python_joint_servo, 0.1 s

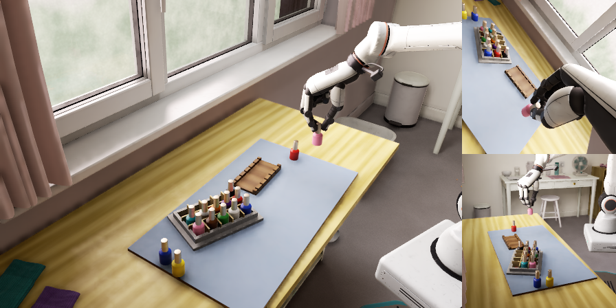R joints 2 -6 114 17 59 -80, 540 86 196, -1 -4 -100, 70 71 -3, 4, tips 22 53 176, 34 80 178, 9 75 178, -14 61 79, -31 59 72. Torso joints 345. Camera -210 923 782, 69 -48 -54, -55 -83 3
arm.servo_j([0.037, -0.110, 1.995, 0.288, 1.030, -1.390])
arm.gripper.move(0.004)
arm.move_thumb(0.022, 0.053, 0.176)
arm.move_index(0.034, 0.080, 0.178)
arm.move_middle(0.009, 0.075, 0.178)
arm.move_ring(-0.014, 0.061, 0.079)
arm.move_little(-0.031, 0.059, 0.072)
torso.move(0.345)

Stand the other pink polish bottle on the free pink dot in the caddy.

arm.servo_j([-0.103, -0.101, 1.986, 0.246, 0.941, -1.210])
arm.gripper.move(0.000)
arm.move_thumb(0.022, 0.065, 0.173)
arm.move_index(0.032, 0.073, 0.176)
arm.move_middle(0.009, 0.070, 0.176)
arm.move_little(-0.030, 0.059, 0.073)
